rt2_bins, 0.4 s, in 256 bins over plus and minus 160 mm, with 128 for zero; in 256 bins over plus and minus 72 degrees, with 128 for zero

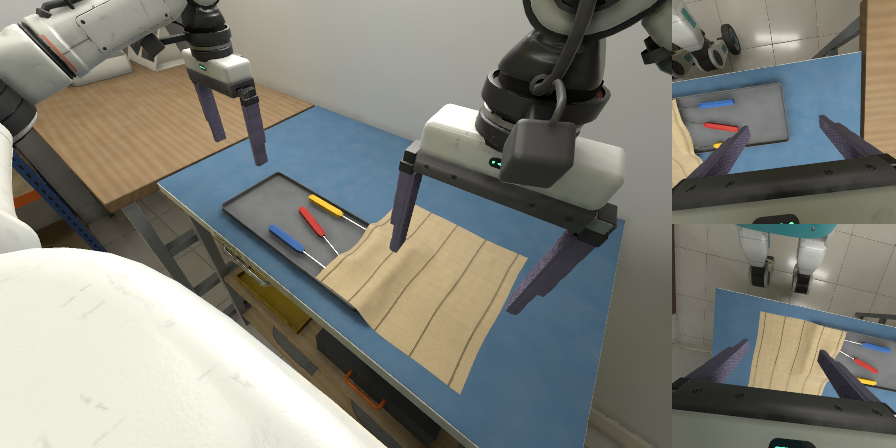R 369 54 962, 0 0 -100, 0 100 0, 128. L 432 514 927, 0 0 -100, 7 100 0, 128. Base. Camera 135 48 1230, 56 41 -72, 60 -80 0

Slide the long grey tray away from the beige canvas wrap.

0 136 110 110 128 128 82 56 128 128 91 128 128 128 80 128 128 128
